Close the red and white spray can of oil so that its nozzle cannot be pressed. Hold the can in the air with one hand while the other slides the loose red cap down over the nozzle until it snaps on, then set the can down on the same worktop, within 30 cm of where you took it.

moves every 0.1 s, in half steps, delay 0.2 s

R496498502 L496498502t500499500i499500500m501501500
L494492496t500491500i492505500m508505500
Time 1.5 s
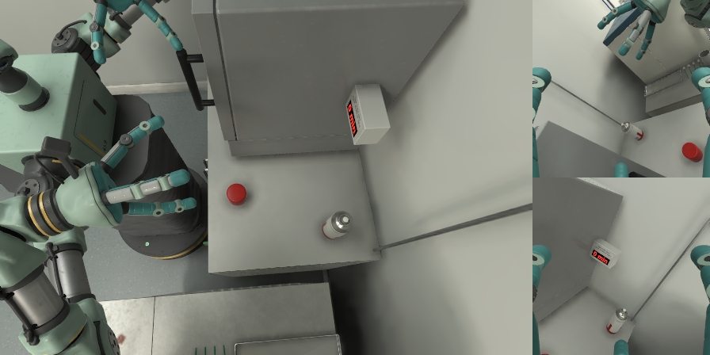C570 R472600287589513544543510410142t500418647i571541647m429541647e428644216 L451596350545518413412525460142t500582647i571459647m429459647e446631450

L489482485503500501500t500488500i490506500m510506500
L479468464505498502500t500489500i490506500m510506500
R496496502 L465454439508498503500t500492500i491505500m509505500
L452450419511498504500t500494500i490506500m510505500
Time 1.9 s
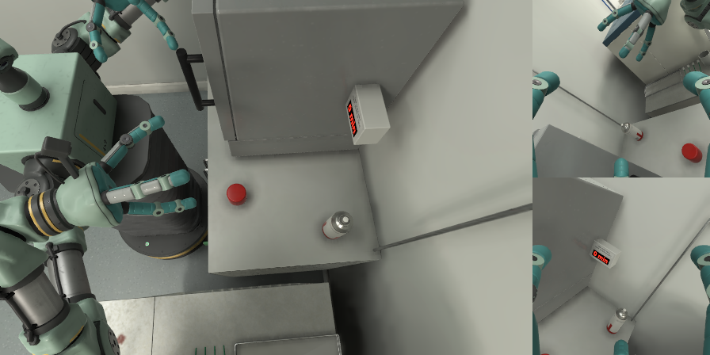C570 R473600287589513544543510410142t500418647i571541647m429541647e428644216 L450594348545519413412525460125t500571647i561465647m439465647e446627447

L445458409512498503500t500495500i491505500m509505500
L447474419512496503500t500495500i497502500m504502500
L458488438510496502500t500493500i497502500m503502500
L473496464505498502500t500501500i496502500m504503500
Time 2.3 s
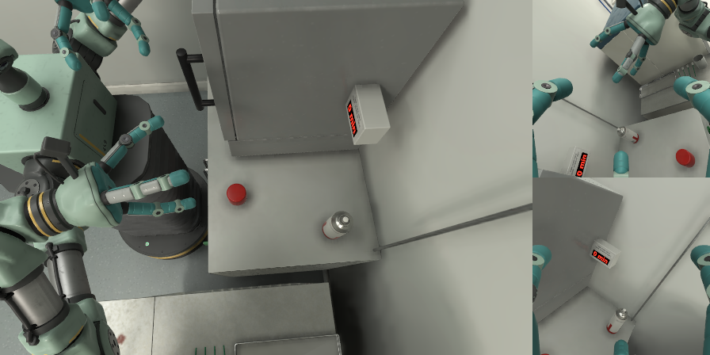C570 R472600287589513543542510410142t500418647i571541647m429541647e428644216 L442587333546527415412526461106t500564647i552470647m448470647e443610434

L485498487t500495501i486508500m514508500
Lt500498500i499500500m501500500
Lt500492500i494504500m506503500
L496498502t500499499i506496500m493496500
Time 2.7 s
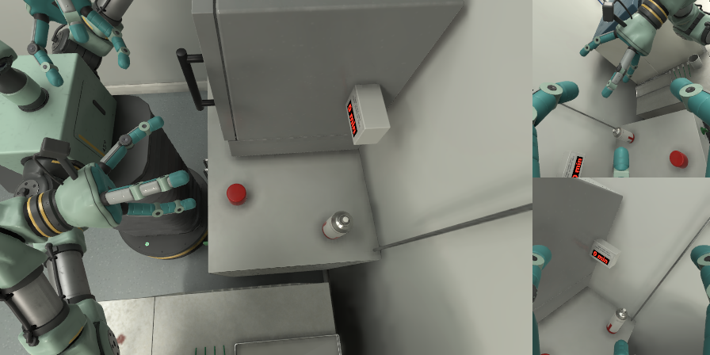C570 R473600287589513544543510410142t500418647i571541647m429541647e429644217 L439587329546529416412526460092t500559647i545474647m455474647e442605429

hold
hold
hold
L494496505
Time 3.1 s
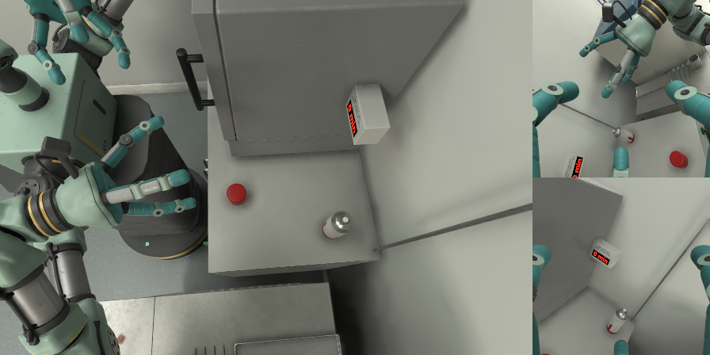C570 R472600287589513544543510410142t500418647i571541647m429541647e428644216 L438587328546529416412526460099t500558647i549471647m450471647e442605429

hold
hold
hold
hold
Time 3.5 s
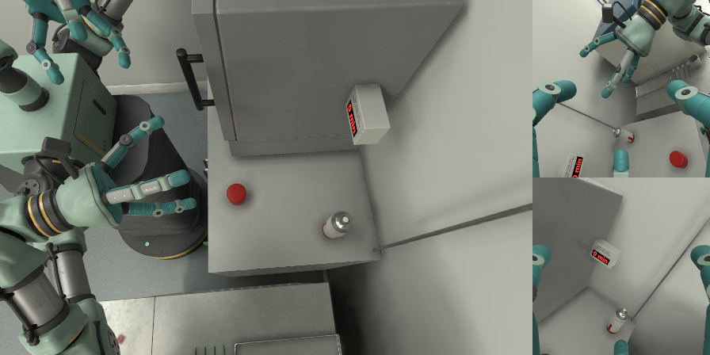C570 R472600287589513544543510410142t500418647i571541647m429541647e428644216 L438587329546529416412526460099t500558647i550471647m450471647e442605429

R497500503 L496500502
R497508503e503514501 L497508503e506518495
R497522503e503528501 L497522503e506532495
R496538502e500544500 L497538503e505548497
R498552501e499556498 L498552501e503556501
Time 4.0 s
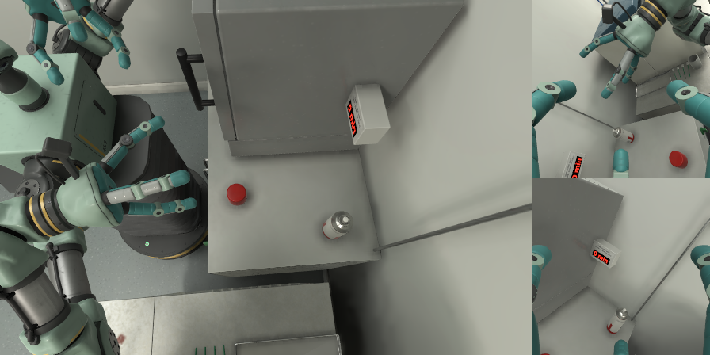C570 R472602287589513544543510410142t500418647i571541647m429541647e428645216 L438589329546529416412526460099t500558647i550471647m450471647e442607429

R496562502e498566496 L496564502e505562502
R497560503e499564498 L496560502e505560502
R497554503e500558500 L497554503e503556501
R497548503e500552500 L497548503e503554501
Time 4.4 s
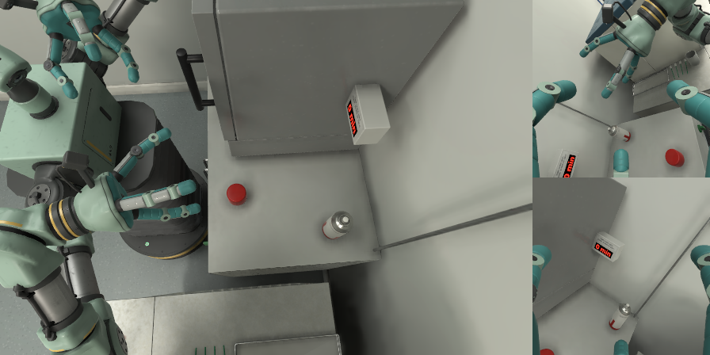C570 R472612287589513544543510410142t500418647i571541647m429541647e428655216 L438599328546529416412526460099t500558647i550471647m450471647e443616429

R496544502e503550501 L497546503e502552499
R496544502e503550501 L496546502e502552499
R496546502e503552501 L496546502e502552499
R497548503e500552500 L496548502e502554499
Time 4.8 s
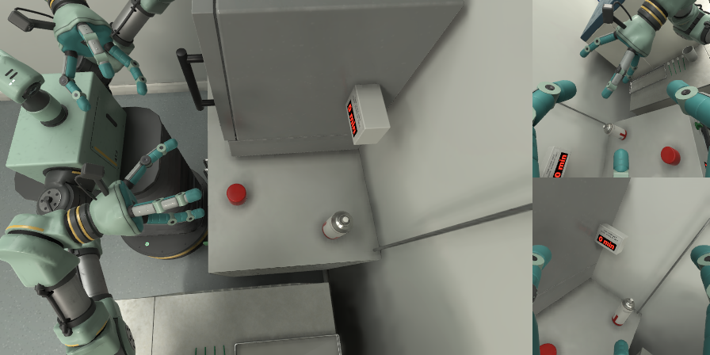C570 R472620287589513544542510410142t500418647i571541647m429541647e428664216 L438607329546529416412526460099t500558647i550471647m450471647e443625429

R497546503e501552502 L497546503e502554499
R497548503e500554500 L497550503e503556501
R497548503e503554501 L497548503e503554501
R496548502e503552501 L496548502e503552501
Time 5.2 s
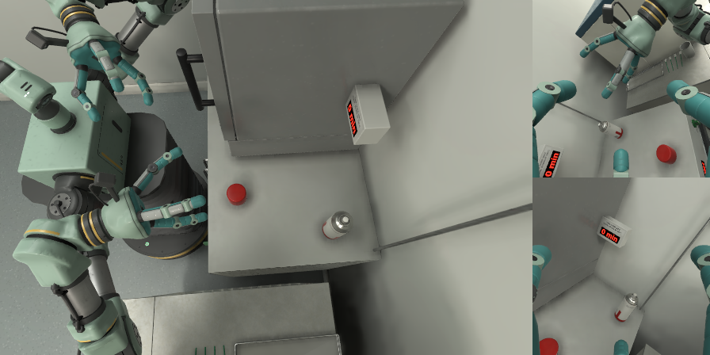C570 R472629287589513544543510410142t500418647i571541647m429541647e428673216 L438616329546529416412526460099t500558647i550471647m450471647e443634429

R496544502e503550501 L496544502e502550499
R496536502e503544503 L496538502e499548498
R497526503e504534505 L496526502e497540499
L497512503
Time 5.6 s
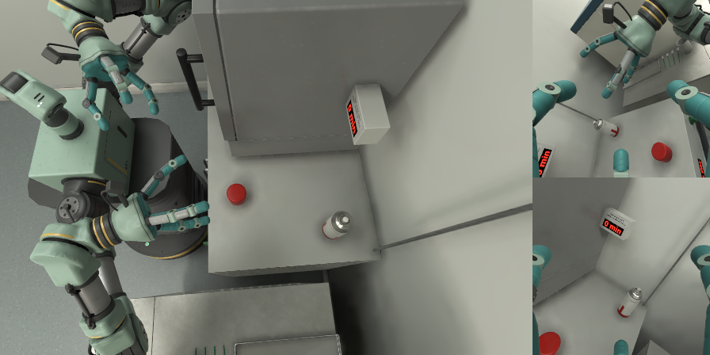C570 R472638287589513544543510410142t500418647i571541647m429541647e428681216 L438625328546529416412526460099t500558647i550471647m450471647e443642429

hold
hold
hold
hold
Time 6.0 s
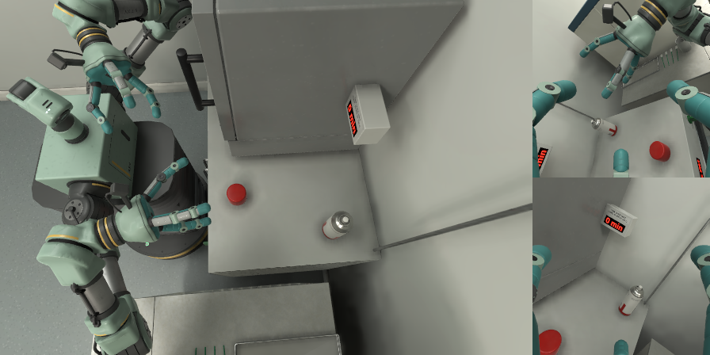C570 R472639287589513544543510410142t500418647i571541647m429541647e428683217 L438626329546529416412526460099t500558647i550471647m450471647e442645429

R498498501
R501500502500502500500t500506500i495497500m505497500 L501502502498498501500
R508506503501506502500t500512500i490494500m510494500 L511508499494492501500
R520518504499512503500i490494500m510494500 L527520496487482501500
R540532506499518507500t500509499i491495499m509495499 L549538491479470503500
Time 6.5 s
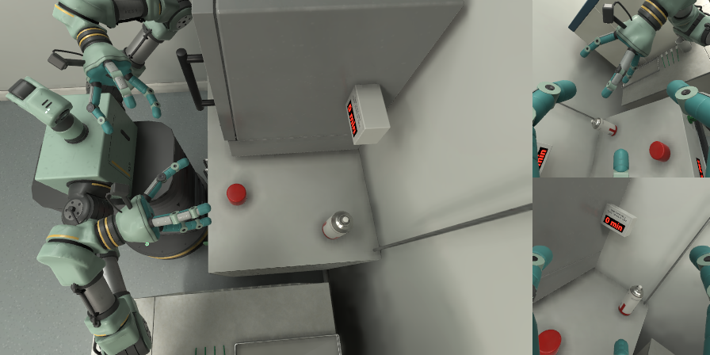C570 R473640287590513543541510410136t500424647i566538647m434538647e428683217 L439627328547528417412526459099t500558647i550471647m450471647e442645429

R555546505500524509500t500506500i497498500m503498500 L567552487470460507500
R567554507500528509500t500506500i496498500m503498500 L574562484463454510500
R569558506500528509500t500500501m502499500 L574566484458454513500
R567556502499524507500t500502502i487493501m513493501 L566564485457458516500
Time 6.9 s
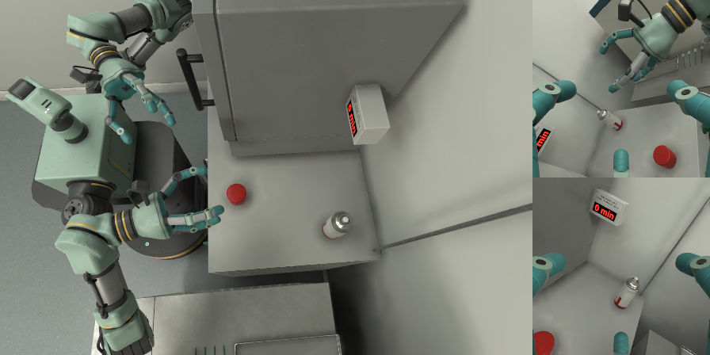C570 R482647287593517531529512405117t500434647i558533647m442533647e431683218 L450634326563518425423515438100t500558647i550471647m450471647e444648428

R560550501499520507500t500500499i498499500m503499500 L556558487457464516500e514504469
R551542501500516504500t500503499 L546548490463472515500e499488478
R543534502499512503500t500506500i494496500m506496500 L535540490468478512500e475462489
R536530501499508503500t500499500i502501500m498501500 L528534494473482513500e454442497
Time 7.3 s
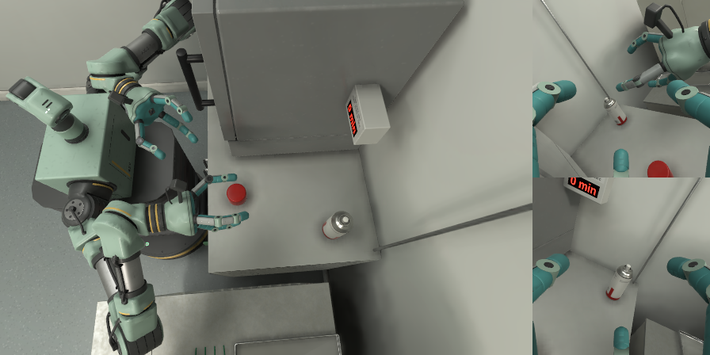C570 R493656287596522519516512402108t500436647i553530647m448531647e435685220 L461645324578508438438491422100t500558647i550471647m450471647e447648422

R531524501498506501500t500500499 L522530494475484512500e438426495
R529522500498504501500t500499499i505503499m495503499 L520526495477486513500e431422488
R526520499498504501500 L518526496479488512500e427424481
R526522499 L518526496479488512500e429430471
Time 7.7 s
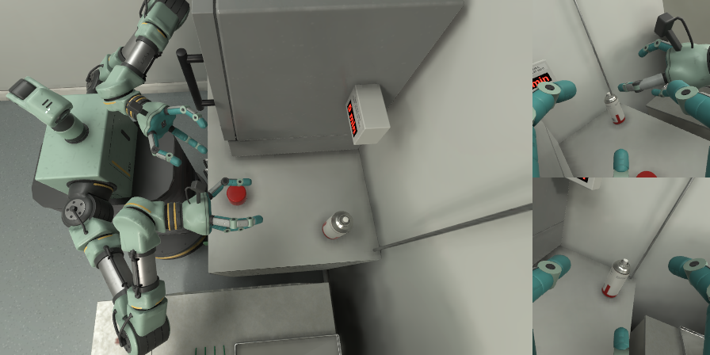C570 R499661287596523514512512401108t500437646i554531647m447531647e437687222 L466651323583504445447474419100t500558647i550471647m450471647e437636421

R526522499499504503500 L516526497479488512500e432436463
R527522501 L516526497478488515500e434442453
R530524499 L518528496476488515500e442450445
R539532498499502498500e502526499 L522536494470486521500e457464436
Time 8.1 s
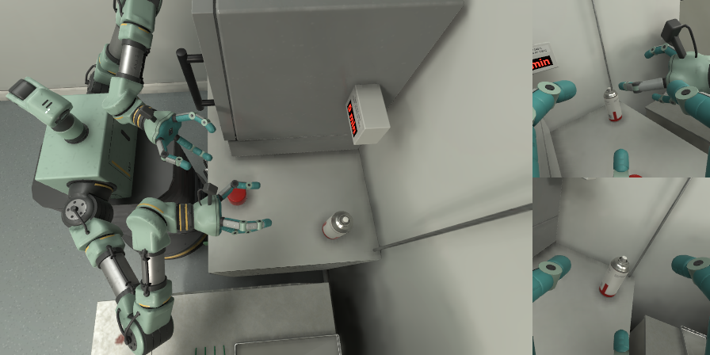C570 R504666286596524512510511401110t500437646i555532647m446532646e438690222 L470655322587503450455461419100t500558647i550471647m450471647e425625415

R550540494497502499500e496524495 L525546493463482526500e487486433
R559548490497500499500e492524493 L526558490457480531500e514506434
R564554490497498499500e491528491 L526564490455476536500e537522441
R567556489497494497500 L524566489454476539500e553534452
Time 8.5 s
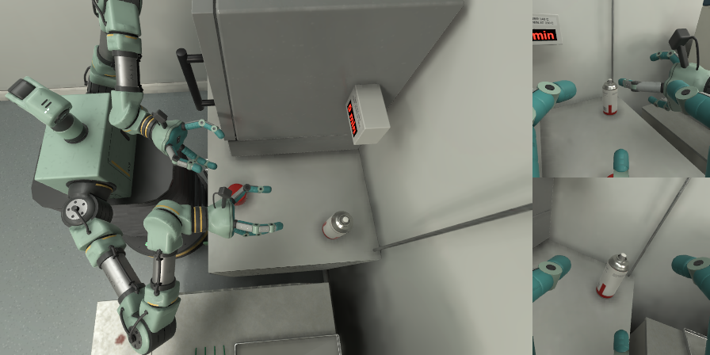C570 R514674285596524511509510401110t500437646i555532646m446532646e438694222 L475665320591507459472437427100t500558647i550471647m450471647e420620404

R567556489496492495500 L519566489453476541500e559542462
R567556487496490495500 L515566489456476542500
R565554488497488493500 L511566491459476545500
R564554486497484493500 L507564492462474546500
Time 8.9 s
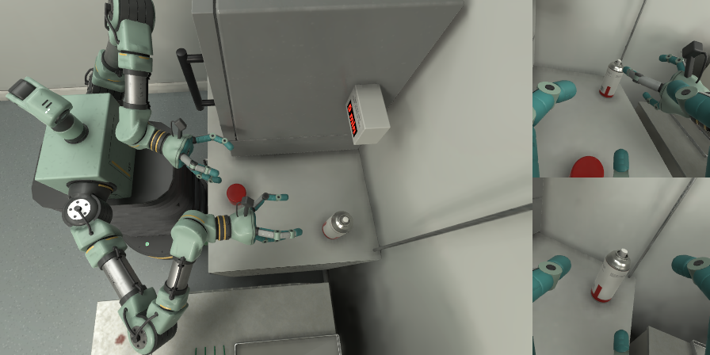C570 R525683283596523515513508401110t500437646i555532646m446532646e437701221 L479675318593518468496418443100t500558647i550471647m450471647e429626397

R565554483496482491500 L503564492463474548500
R565554483496480491500 L498566492466472551500
R564552481495480489500 L496564491471472551500
R563552484495478489500 L494562492475472551500
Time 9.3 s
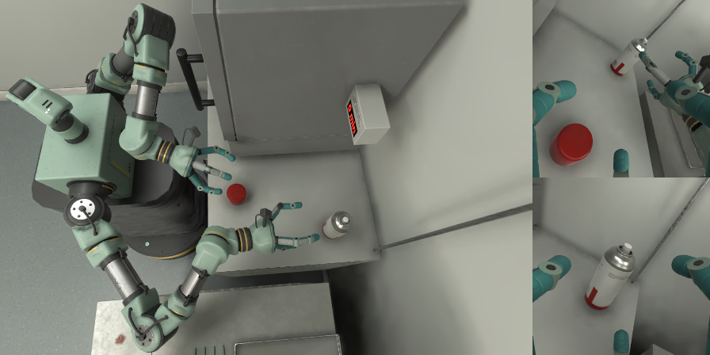C570 R538694280595518525525505403110t500437646i555532646m446532646e436709220 L480689317588541477533411468100t500558647i550471647m450471647e439635394

R557546485495478489500 L492556493480474547500
R544536486496480491500 L494544496484478538500
R528522489497486493500 L493530499490484527500
R513508494 L494514501496492515500
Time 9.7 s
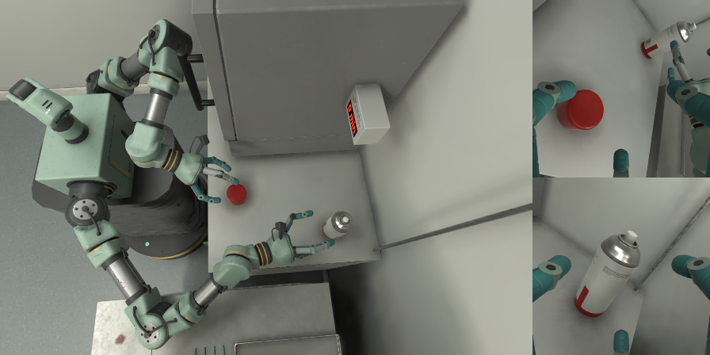C570 R547701277592515535536501407110t500437646i555532646m446532646e436713221 L479699316578560483557420483100t500558647i550471647m450471647e446644392

hold
hold
hold
hold
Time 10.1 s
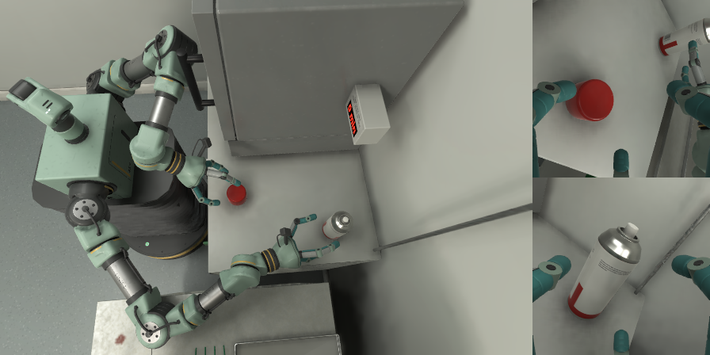C570 R549703276592513538538500408110t500437646i555532646m446532646e436713221 L478701315575564484563424487100t500558647i550471647m450471647e447646391

hold
hold
R495494504 L499498503
hold
R495494504
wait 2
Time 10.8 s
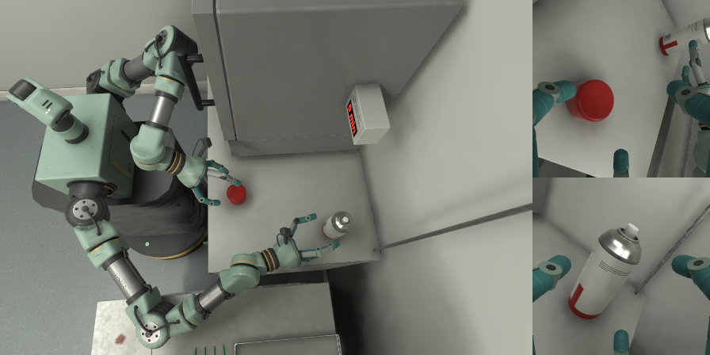C570 R549702277592513538538500408110t500437646i555532646m446532646e436713221 L478701315575564484563423487100t500558647i550471647m450471647e447646391

R497496503 Le495492498
Le478472495
Le460452490
Le448442487
Le443440482
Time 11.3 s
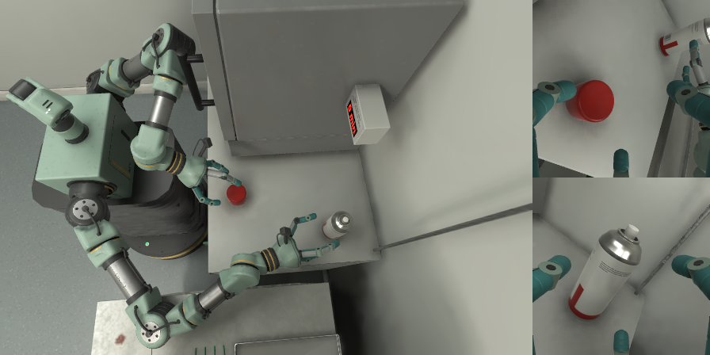C570 R549702277592513538538500408110t500437646i555532646m446532646e436713221 L478701315575564484563423486100t500558647i550471647m450471647e444641391

Le439444477
L499496503e437446474
Le442456474
hold
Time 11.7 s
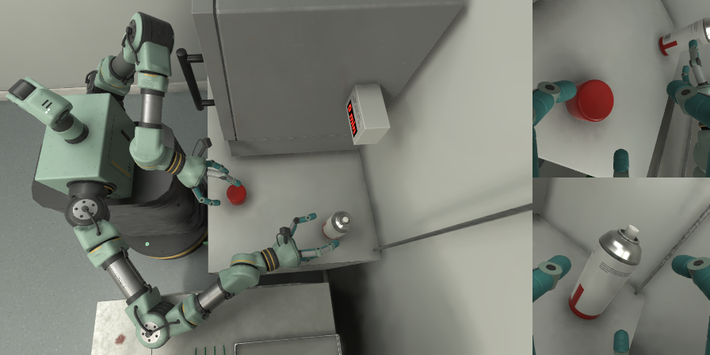C570 R549702277592513538538500408110t500437646i555532646m446532646e436713221 L478701315575564484563423486100t500558647i550471647m450471647e433631387

hold
hold
hold
Re502490499
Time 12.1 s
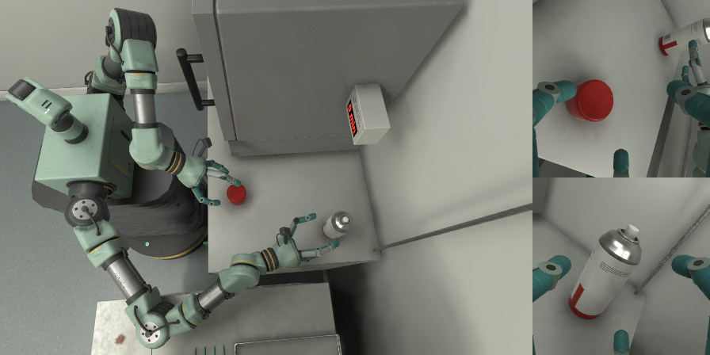C570 R549702277592513538538500408110t500437646i555532646m446532646e436713221 L478701315575564484563423487100t500558647i550471647m450471647e428627385

Re497472493
Re496462491
Re499460494
Re500462496
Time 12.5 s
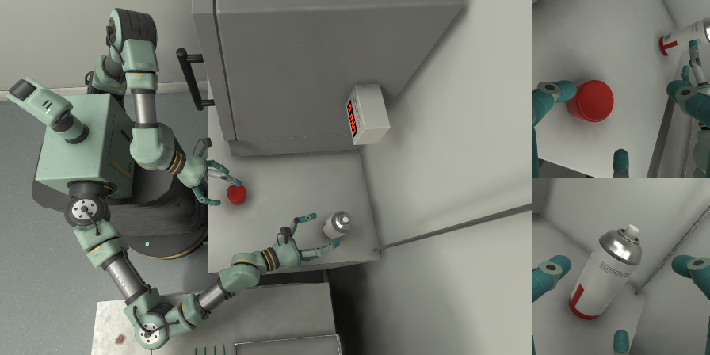C570 R549702277592513538538500408110t500437646i555532646m446532646e435710220 L478701315575564484563424487100t500558647i550471647m450471647e428627385

Re497460495
Re498464496
Re498464496
Re502470499
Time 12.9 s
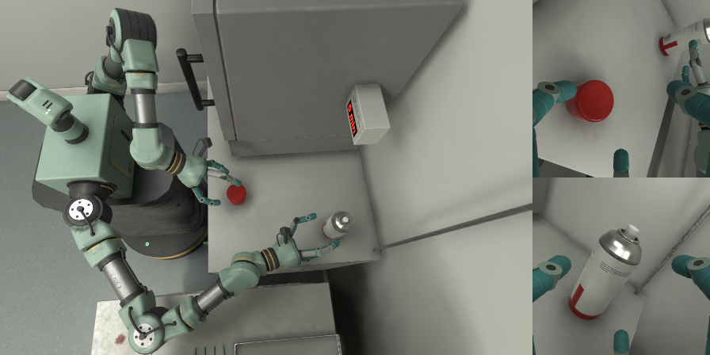C570 R549702277592513538538500408110t500437646i555532646m446532646e435703219 L479701315575564484563423487100t500558647i550471647m450471647e428628386

hold
hold
hold
hold
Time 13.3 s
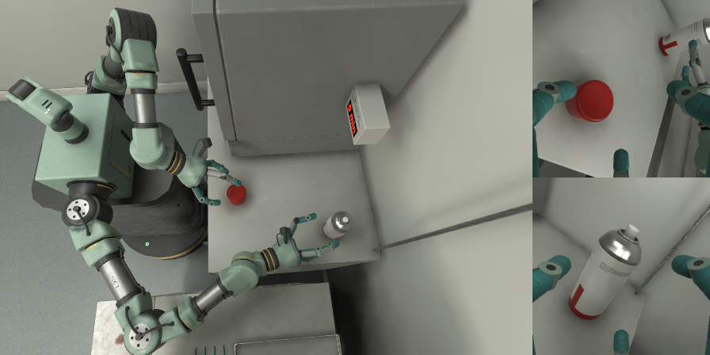C570 R549702277592513538538500408110t500437646i555532646m446532646e434699219 L478701315575564484563423487100t500558647i550471647m450471647e428627385

R505498506 L501502502
R514502511 L503508503
R531508519500498500500 L510520502
R546514523 L514530502498502501500
R556518527500498500500 L518538501
R563520531500498500500 L520540500
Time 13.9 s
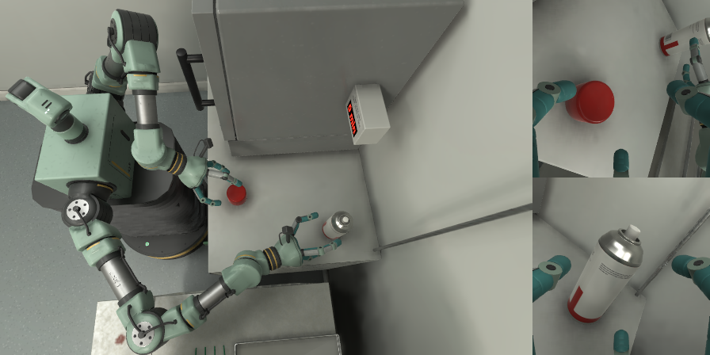C570 R553704279591513539539500408110t500437646i555532646m446532646e438700222 L480704315575564484563424487100t500558647i550471647m450471647e430629385

R565522532 L521542502499502498500
R565520532502498499500 L520540500e525528486
R563520531502498499500 L521540502499504498500e524526489
R557518529 L518536501e524526491
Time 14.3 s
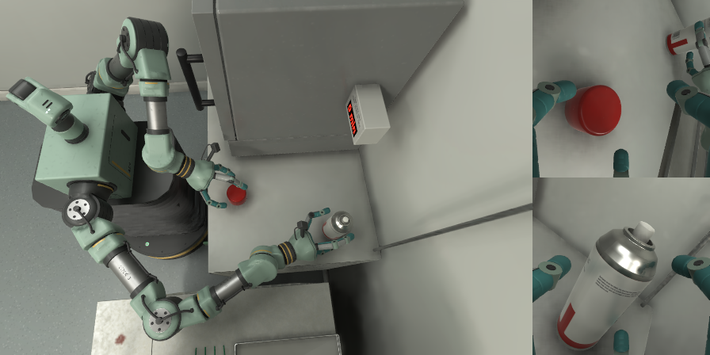C570 R565708284591513540540500408110t500437646i555532646m446532646e448700230 L484712315575564483563423486100t500558647i550471647m450471647e435634383

R544512524499498498500 L514528502e522524494
R530508517 L509518500e518520496
R515502509 L503510501e510512498
hold
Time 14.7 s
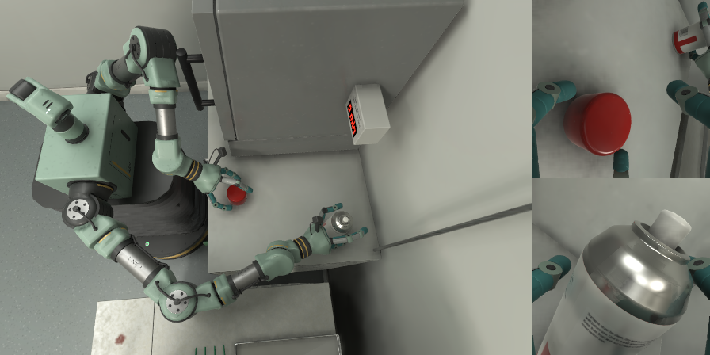C570 R574712288590513541542500409110t500437646i555532646m446532646e455698239 L487717315575564482562423486100t500558647i550471647m450471647e438637382

hold
hold
hold
hold
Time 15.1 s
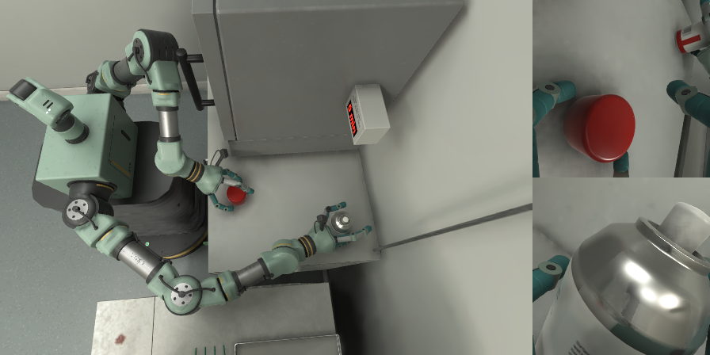C570 R575711288590513541542500409110t500437646i555532646m446532646e455698240 L487718315575564482562423485100t500558647i550471647m450471647e438638382

hold
R495498503
R493498503
hold
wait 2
